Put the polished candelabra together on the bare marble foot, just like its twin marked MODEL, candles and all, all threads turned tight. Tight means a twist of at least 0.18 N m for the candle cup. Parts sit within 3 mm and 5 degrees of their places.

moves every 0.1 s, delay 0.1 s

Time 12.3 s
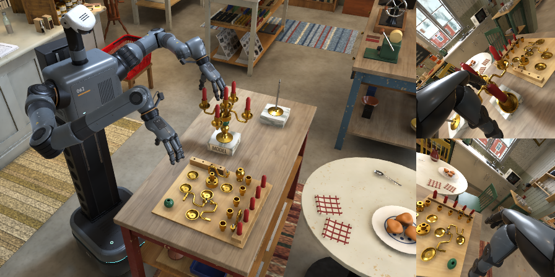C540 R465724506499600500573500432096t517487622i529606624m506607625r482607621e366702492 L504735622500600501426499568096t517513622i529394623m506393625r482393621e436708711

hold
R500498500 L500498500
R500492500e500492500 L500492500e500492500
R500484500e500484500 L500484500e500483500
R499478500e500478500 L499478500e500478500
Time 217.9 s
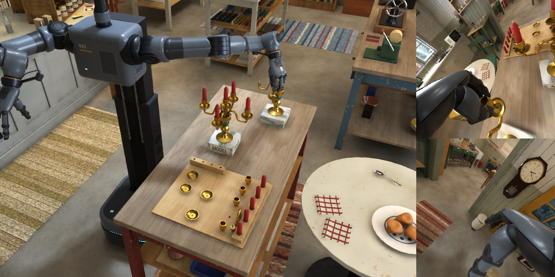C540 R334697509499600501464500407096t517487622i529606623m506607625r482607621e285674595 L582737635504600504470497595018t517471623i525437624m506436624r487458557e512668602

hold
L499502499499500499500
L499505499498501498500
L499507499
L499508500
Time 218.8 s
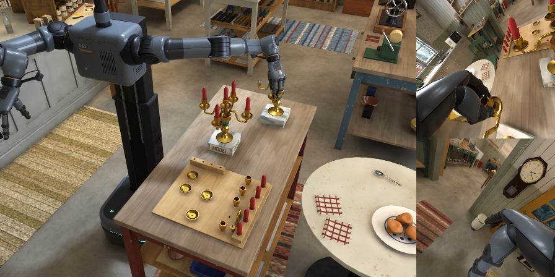C540 R334697509499600501464500407096t517487622i529606623m506607625r482607621e285674595 L582741635506600503470499595018t517471623i525437624m506436624r487458557e513669603

L500501500
hold
hold
L500500501500510500500t501486496i500507498m500507497r500499500
L501500501501521501500t501489497i500505499m500506498
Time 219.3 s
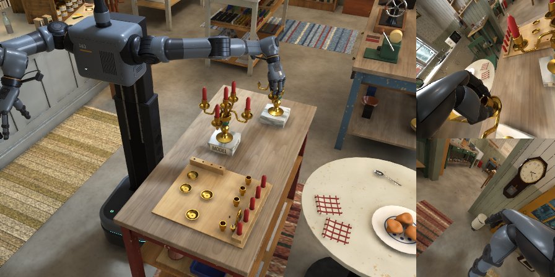C540 R334697509499600501464500407096t517487622i529606623m506607625r482607621e285674595 L582742635506600503470499595018t517471623i525437624m506436624r487458557e513670603

L501499501501527502500t501491498m500505498
L500500501500528501500t501492498i500504499m500504498
L500500501500526501500
L500500501501524501500t500493499m500504499
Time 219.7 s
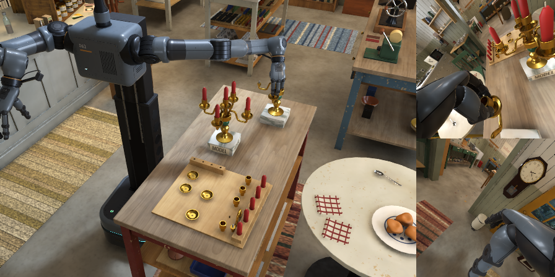C540 R334697509499600501464500407096t517487622i529606623m506607625r482607621e285674595 L582742635505600502507498600019t517472623i525436625m506436624r486457557e514676612

L500500501501520501500t499494499
L500500501500514500500
L500500501500507500500i500504499
Lm500503498
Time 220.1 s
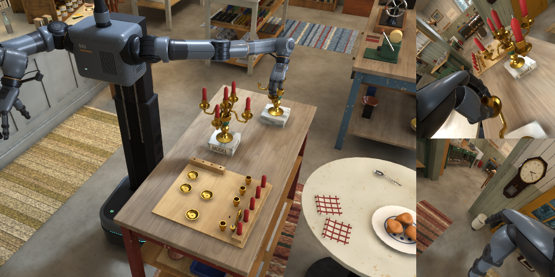C540 R334697509499600501464501407096t517487622i529606623m506607625r482607621e285674595 L582742635505600502537497593019t517472624i525436625m506436625r486457557e514681621

Lt500495499i500503499m500503499r500500501
hold
Lr500501501
Lr500501501
Lt500497499i500502499m500502499
Lt500501500i500501500m500500499r500499499
L501500500i500499500m500499500r500499499
Lt500502500i500498500m500498500
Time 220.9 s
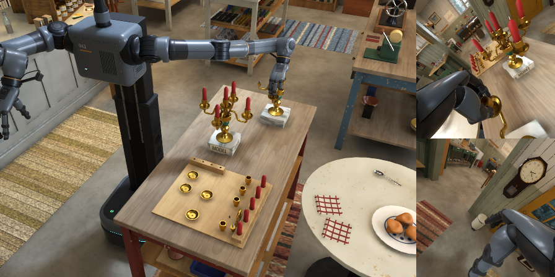C540 R334697509499600501464500407096t517487622i529606623m506607625r482607621e285674595 L582742635505600502538496592021t517472624i525435624m506435624r487458558e514681622

L500500500501493499500t500502500i500497500m500497500
L500500499504482498500t500503500i500497500m500497500
L500499497507473498500t500506500i501493500m500493500r500501504
L499499497508463499500t500505500r500502506
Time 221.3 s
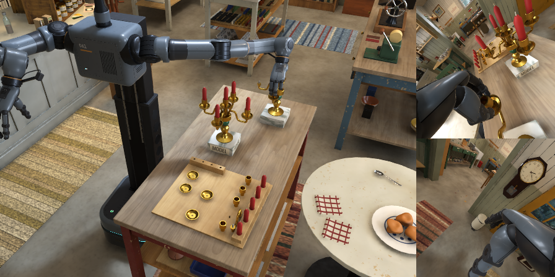C540 R334697509499600501464500407096t517487622i529606623m506607625r482607621e285674595 L583742635506600505526494596026t517475624i525432625m506432624r486457557e514678615

L500499497508455500500i500496500m500496500r500502507
L501499498508452501500t500501500r500501505
L501499499508451503500i500501500r500501504
L502500499507451505500
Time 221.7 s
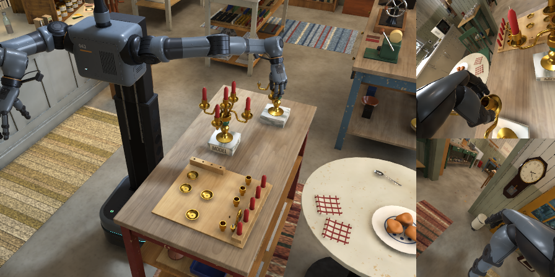C540 R334697509499600501464500407096t517487622i529606623m506607625r482607621e285674595 L583742635498598518463483591036t517479624i526426625m506427625r487459564e511665599

L503500499505451505500
L503499501503451502500
L503499502500452499500
L502499502499453498500
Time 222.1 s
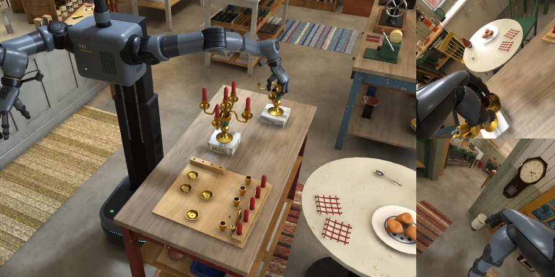C540 R334697509499600501464500407096t517487622i529606623m506607625r482607621e285674595 L583742635479596515412474540036t517479624i526427625m506427625r487460567e507656592

L501499502499454499500
L501500501499461499500
L501500501500470498500
L500500501500483499500
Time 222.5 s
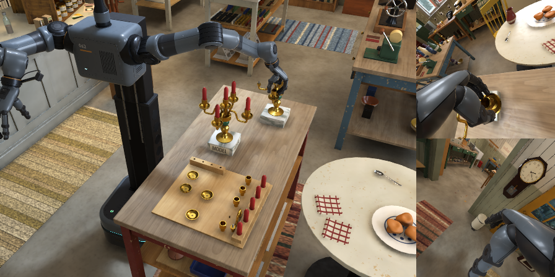C540 R334697509499600501464500407096t517487622i529606623m506607625r482607621e285674595 L583741635477597497405477478036t517479624i526427625m506427625r487460567e504651589

L500499501500494500500
L500499500500499500500
hold
Lt500497500i500502500m500503500
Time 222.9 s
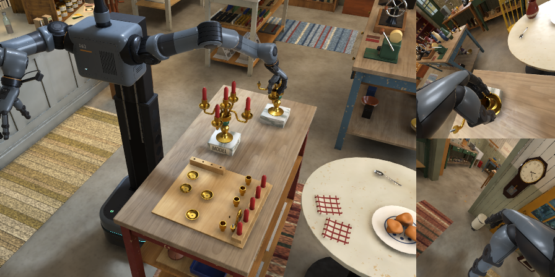C540 R334697509499600501464500407096t517487622i529606623m506607625r482607621e285674595 L583741635478597493410477463036t517479624i526427625m506427625r487460567e503650589

L500500500500501500500t500495500i500505500m500505500
Lt500495500m500505500
L500500500500501500500t500495500i500505500m500505500
L500500500500503500500t500500499i500502500m500502500
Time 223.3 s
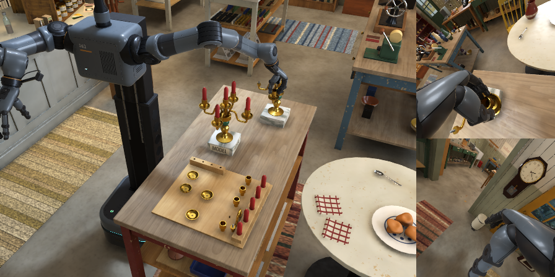C540 R334697509499600501464500407096t517487622i529606623m506607625r482607621e285674595 L583741635478597493410478464028t517476624i526431625m506431625r487460567e503650589

L500500500500514500500t500494498i500502499m500502499r500500499
L500500499501527501500t501486496i500506498m500505497r500500497
L500500498501540502500t502478493i499510497m500509496
L500501498501549502500t502478493i499511497m500510496r500500497
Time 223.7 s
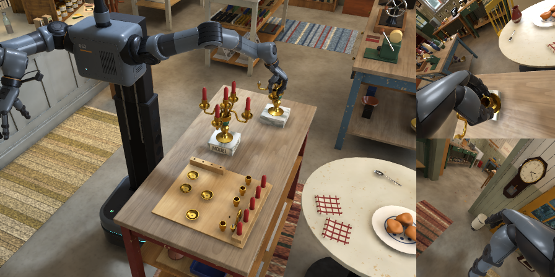C540 R334697509499600501464500407096t517487622i529606623m506607625r482607621e285674595 L583741635477597499404477483022t517472623i525434624m506434624r487460566e504651589

L499501498501553502500i499512497m500511496r500500497
L498500498502554502500m500512496r500500497
L498500499502554502500t501481494i499511497m500511496r500500497
L497500499501554502500t501482494i499510497m500510496r500500497
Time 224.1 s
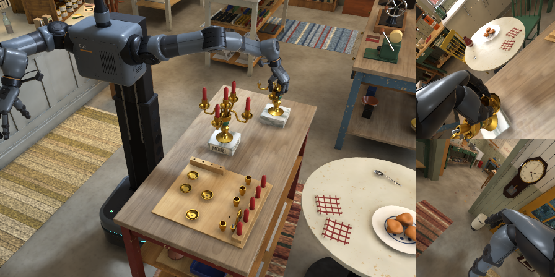C540 R334697509499600501464500407096t517487622i529606623m506607625r482607621e285674595 L583742634481596520420473554019t517470622i525435624m506434624r487460562e508657593

L497500500501554502500t501484495i499509497m500509496
L497500500502554502500t502485496i499508498m500508497r500499498e507519512
L497500501502554503500t502486496i499507498r500499498
L497500500502555503500t502487496m500507497
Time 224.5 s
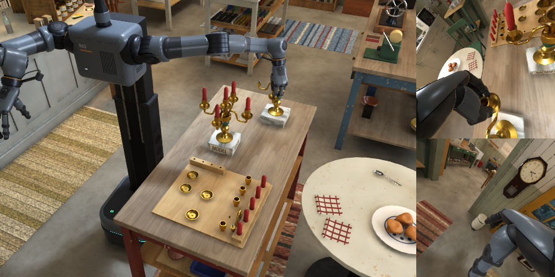C540 R334697509499600501464500407096t517487622i529606623m506607625r482607621e285674595 L583742635501595531486469594020t517471623i525435624m506434624r487460559e511665599

L498499502502554502500t501487497i500506499r500499499
L498500502502554502500
L498499502502554502500t500488497r500498499
L499499503502554502500m500506498
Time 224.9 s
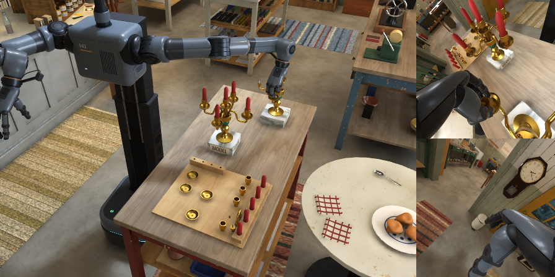C540 R334697509499600501464500407096t517487622i529606623m506607625r482607621e284674595 L582742635522594525561467572020t517471623i525434624m506434624r487458557e513669603

L500499503502554502500
L500500502502554502500t501489497i500505498
L501500502502554502500t501490497m500505498
L502500502502554502500
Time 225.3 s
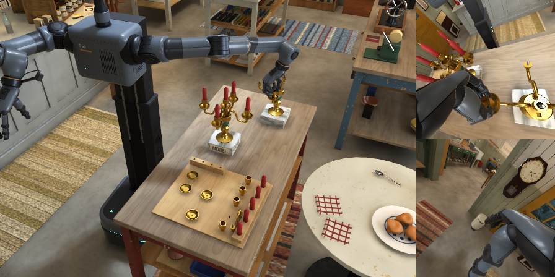C540 R334697509499600501464500407096t517487622i529606623m506607625r482607621e284674595 L583742635532595504595468502020t517471623i525435624m506434624r486457556e512667600

L502499503502555502500
L502499502502555502500t501487497i500506499m500506498
L503500502502554502500t501485496i499507499m500507498
L503500501501554502500m500507497
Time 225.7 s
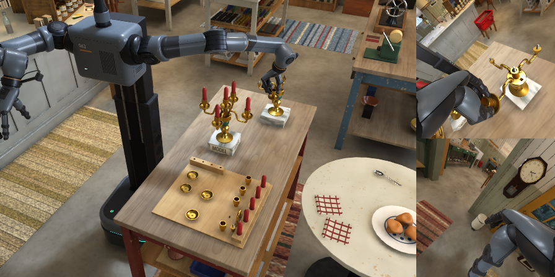C540 R334697509499600501464500407096t517487622i529606623m506607625r482607621e284674595 L583742635524596484566472430020t517471623i525435624m506434624r486457556e508659594

L503500501501553502500
L503501500501552502500t501486496i500506498
L502501499501549501500t501487497m500506498
L502500499502545501500t501488497i500505499m500505498
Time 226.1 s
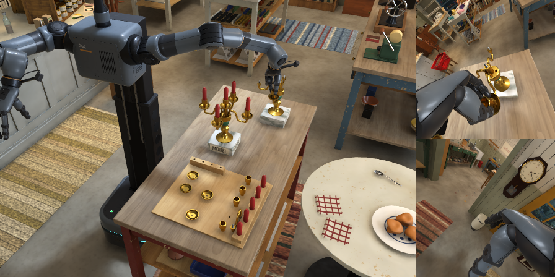C540 R334697509499600501464500407096t517487622i529606623m506607625r482607621e285674595 L584742635503597475495475403020t517471623i525435624m506435624r486457556e504651590

L501500500501538501500
L501500500501530501500
L501500500501518501500
L501500500500506500500t500489497i500504499
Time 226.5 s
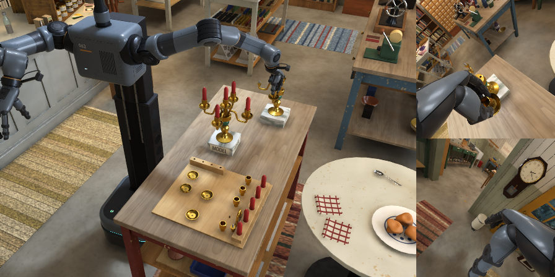C540 R334697509499600501464500407096t517487622i529606623m506607625r482607621e285674595 L584741635489598481443478421020t517472623i525435624m506435624r486457556e502648590

Lt500490497
Lm500504499
Lt500492498i500503499m500503499
Lt500497500i500501500m500501500
L500501501500498500500t500501500i500499500m500499500
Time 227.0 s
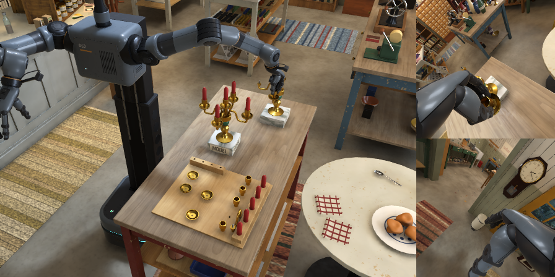C540 R334697509499600501464500407096t517487622i529606623m506607625r482607621e285674595 L584741635488598482439478424021t517472623i525435624m506435624r486457556e502647590

L500501501499488500500t500501500i500499500
L499500501499476499500t500501500i500498500m500498500
L498500501499466499500t500501500i500497500m500497500
L498500501499459499500t500504500i501494500m500495500r500501502
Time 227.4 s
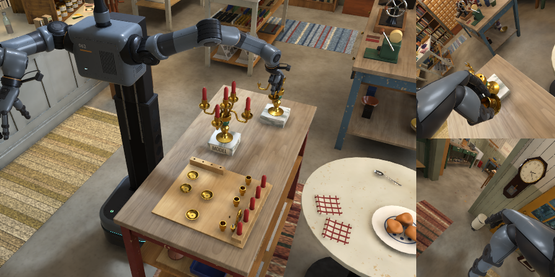C540 R334697509499600501464500407096t517487622i529606623m506607625r482607621e285674595 L584741635492597479454478414025t517474623i525433624m506433624r486457556e503648589

L498500501499452499500t500505500m500495500r500501505
L498500501498448498500r500501505
L498500501498447498500t500502500r500501505
L497501500498446498500r500501505
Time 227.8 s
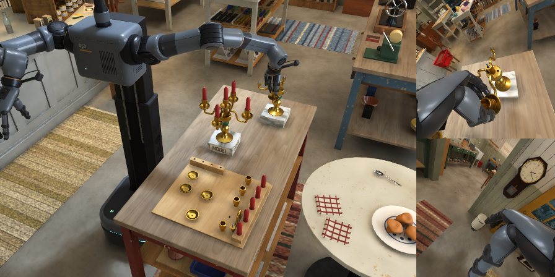C540 R334697509499600501464500407096t517487622i529606623m506607625r482607621e284674595 L584742635511596476519474405034t517479624i526428624m506428624r487458560e505653591

L497501499498446498500r500501505
L498500498498446499500
L499500497498445499500r500501502
L499501497498445498500
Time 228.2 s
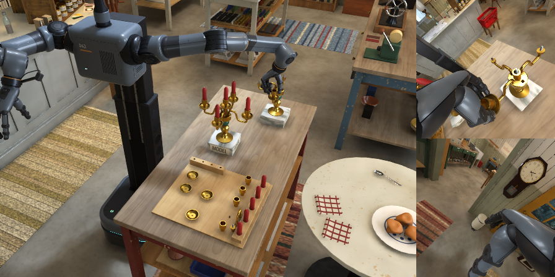C540 R334697509499600501464500407096t517487622i529606623m506607625r482607621e284674595 L583742635529595490581470450036t516479623i526427624m506427624r487459566e510661596

L499501498498446497500
L500500498498446497500
L500500498497445498500
L501500497497446497500
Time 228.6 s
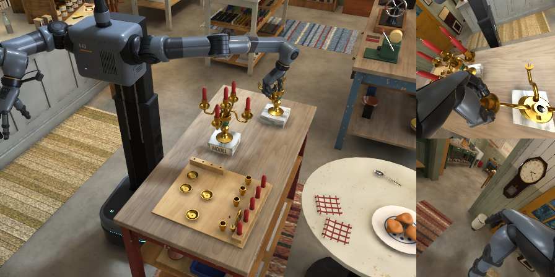C540 R334697509499600501464500407096t517487622i529606623m506607625r482607621e284674595 L583742635531594513590467527036t516479623i526427624m506427624r487460567e512667602

L502500498498446497500
L502500498498446497500e500500494
L502500498498446497500
L502500498498445497500
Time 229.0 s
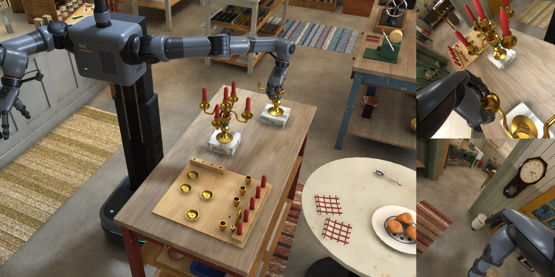C540 R334697509499600501464500407096t517487622i529606623m506607625r482607621e285674595 L583742635516594529540467585036t516479623i526427624m506427624r487460567e512668603

L502499499498446498500
L502499500498446498500
L502500501498446497500
L502500501499446497500
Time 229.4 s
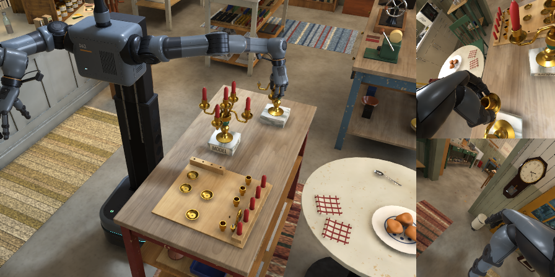C540 R334697509499600501464500407096t517487622i529606623m506607625r482607621e284674595 L583742635493595529462470588036t516479624i526427624m506427624r487460567e510663598

L502500501499446498500
L502499501499446498500
L501499502499447498500
L501500502499449498500
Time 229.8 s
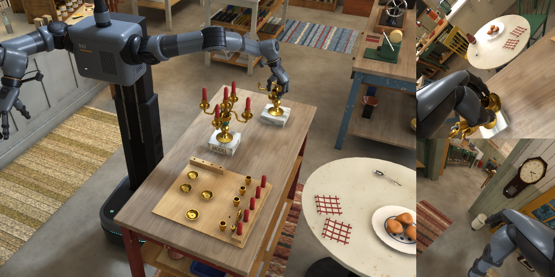C540 R334697509499600501464500407096t517487622i529606623m506607625r482607621e285674595 L583742635478597513408475531036t516479624i526427624m506427624r487460567e506655592

L501500502499456498500
L500499502500466498500
L500499501500481499500
L501500500500493500500
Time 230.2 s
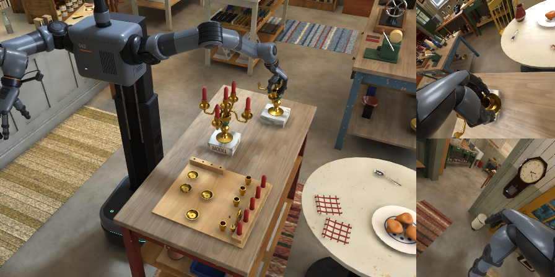C540 R334697509499600501464500407096t517487622i529606623m506607625r482607621e285674595 L583742635478597495408478469036t516479624i526427624m506427624r487460567e503650589

hold
hold
L499499500500501500500t500497500i500502500m500502500
Lt500495500i500504500m500504500
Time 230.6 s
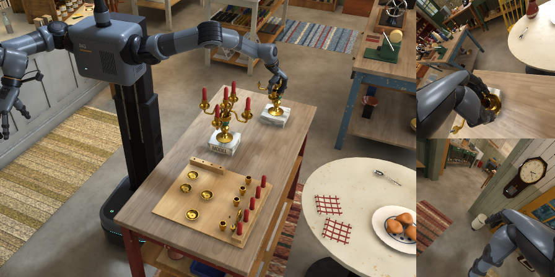C540 R334697509499600501464500407096t517487622i529606623m506607625r482607621e285674595 L584742635479597493410478463036t516479624i526427624m506427624r487460567e503650589

L500499500500501500500
L500500500500503500500t500496500i500504500m500504500
L500500499501514500500t500496500i500504500m500504500
L500501499501527501500t500501500i500504500m500504500
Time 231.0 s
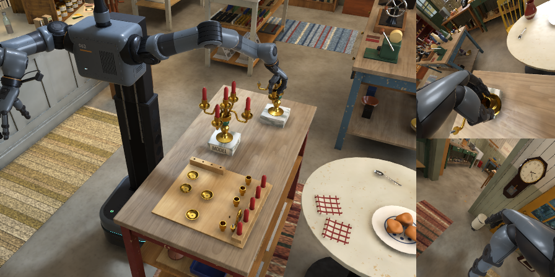C540 R334697509499600501464500407096t517487622i529606623m506607625r482607621e285674595 L583741635478597494409478465027t517475624i526431624m506431624r487460567e503650589

L500501499501540502500t500497499i500501500m500500499
L499500498501549502500t501489497i500503499m500503499r500500498
L499500498501553502500t502480494i500506498m500506497r500500497
L499500499501554502500t502481494i499508497m500508497
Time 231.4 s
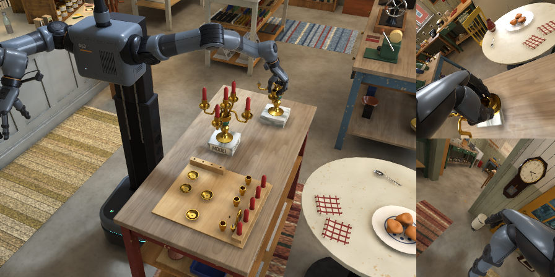C540 R334697509499600501464500407096t517487622i529606623m506607625r482607621e284674595 L583742634477597510405475518023t517473623i525434624m506434624r487460566e505653591

L498501499502554502500t501482494i499510497m500510496r500500497
L497501499502554502500t501483495r500500497
L497500500502554503500
L497499500501555503500r500500497
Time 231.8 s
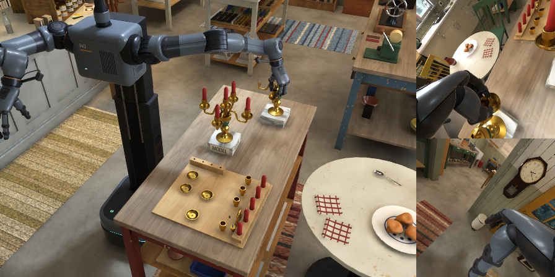C540 R334697509499600501464500407096t517487622i529606623m506607625r482607621e285674595 L583742634490596528449471581020t517470622i525435624m506433624r487460562e510661596

L497500501501554503500
L497500501502554502500t501484495i499508498r500500497
L497499501502554502500t501484496m500509497r500499498
L498499502502554502500t501485496i499507498r500499498
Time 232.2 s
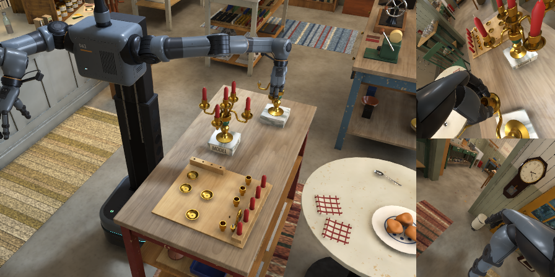C540 R334697509499600501464500407096t517487622i529606623m506607625r482607621e285674595 L583742635512595530526468591020t517471623i525435624m506434624r487460559e512667602

L498499502502555502500
L499499503502554502500t501486496r500499499
L500499502502554502500i500506499m500508497
L500499502503554502500t501487496r500499499
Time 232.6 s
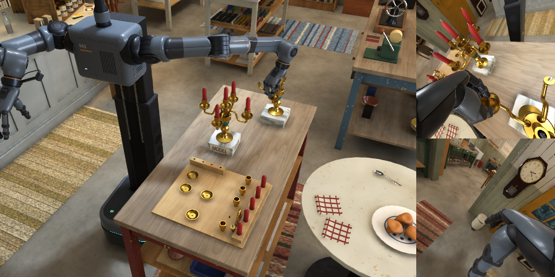C540 R334697509499600501464500407096t517487622i529606623m506607625r482607621e284674595 L582742635529594515585467541020t517471623i525435624m506434624r487459557e513668603

L501500502503554502500r500499499
L501499502502554502500t500488497i500506499m500507498
L502499502502555502500t500489497
L503500502502555501500i500505498
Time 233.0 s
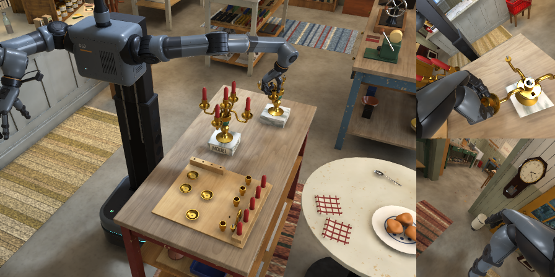C540 R334697509499600501464500407096t517487622i529606623m506607625r482607621e284674595 L583742635530595493588470463020t517471623i525435624m506434624r486457556e510663598

L503500502501554501500
L502500501502554502500t501490498i500504499
L502500500502554502500t501489497m500506497
L503500500502552502500t501488497
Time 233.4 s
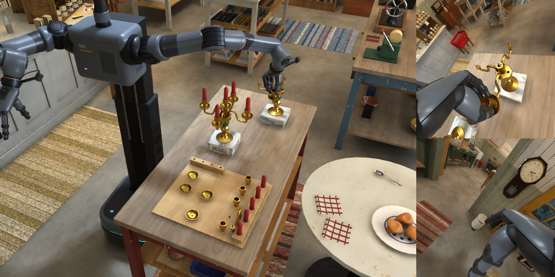C540 R334697509499600501464500407096t517487622i529606623m506607625r482607621e284674595 L583742635514596477532474409020t516472623i525435624m506434624r486457556e506654591

L503500499501549502500e493486498
L502500499501545501500
L501501499501538501500
L501500501501530501500
